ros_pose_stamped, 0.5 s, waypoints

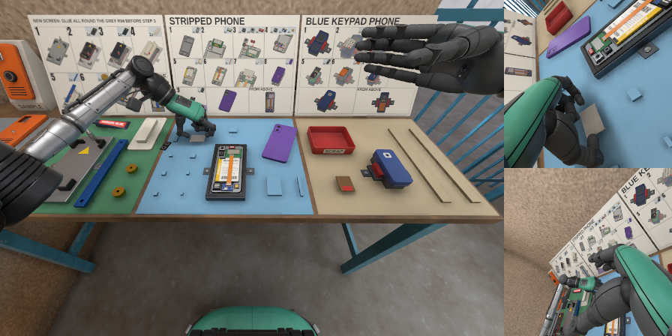R 452 -178 1137, 0 100 -1, 100 0 -10, 96, tips 15 -12 123, 21 106 124, 4 106 125, -13 107 122, -28 104 102. L 628 172 830, 0 -1 -100, 1 100 -1, 30, tips 16 -16 107, 16 -79 107, 7 -43 75, -9 -40 66, -22 -39 60. Base. Head 0 38. Camera 174 0 1219, 64 0 -77, 0 -100 0
right_pose: {position: {x: 0.4524, y: -0.1781, z: 1.1367}, orientation: {x: -0.528, y: -0.478, z: -0.472, w: 0.519}}
right_gripper: {position: 0.0960}
right_thumb: {thumb_x: 0.0149, thumb_y: -0.0121, thumb_z: 0.1231}
right_index: {index_x: 0.0211, index_y: 0.1057, index_z: 0.1242}
right_middle: {middle_x: 0.0039, middle_y: 0.1063, middle_z: 0.1253}
right_ring: {ring_x: -0.0126, ring_y: 0.1067, ring_z: 0.1216}
right_little: {little_x: -0.0281, little_y: 0.1044, little_z: 0.1022}
left_pose: {position: {x: 0.6276, y: 0.1722, z: 0.8296}, orientation: {x: 0.006, y: 1.000, z: -0.004, w: 0.002}}
left_gripper: {position: 0.0303}
left_thumb: {thumb_x: 0.0162, thumb_y: -0.0155, thumb_z: 0.1071}
left_index: {index_x: 0.0159, index_y: -0.0785, index_z: 0.1074}
left_middle: {middle_x: 0.0065, middle_y: -0.0432, middle_z: 0.0747}
left_ring: {ring_x: -0.0095, ring_y: -0.0400, ring_z: 0.0655}
left_little: {little_x: -0.0215, little_y: -0.0390, little_z: 0.0596}
base: {forward: 0.0000, left: 0.0000, turn_left: 0.000}
head: {pan: 0.001, tilt: 0.664}

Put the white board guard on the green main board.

right_pose: {position: {x: 0.4523, y: -0.1782, z: 1.1366}, orientation: {x: -0.528, y: -0.478, z: -0.473, w: 0.519}}
right_thumb: {thumb_x: 0.0149, thumb_y: -0.0120, thumb_z: 0.1231}
left_pose: {position: {x: 0.6263, y: 0.1727, z: 0.8228}, orientation: {x: 0.006, y: 1.000, z: 0.000, w: 0.002}}
left_gripper: {position: 0.0304}
left_thumb: {thumb_x: 0.0161, thumb_y: -0.0154, thumb_z: 0.1070}
left_index: {index_x: 0.0161, index_y: -0.0778, index_z: 0.1076}
left_middle: {middle_x: 0.0066, middle_y: -0.0432, middle_z: 0.0748}
left_ring: {ring_x: -0.0095, ring_y: -0.0400, ring_z: 0.0656}
left_little: {little_x: -0.0214, little_y: -0.0392, little_z: 0.0593}
base: {forward: -0.0001, left: 0.0000, turn_left: 0.000}
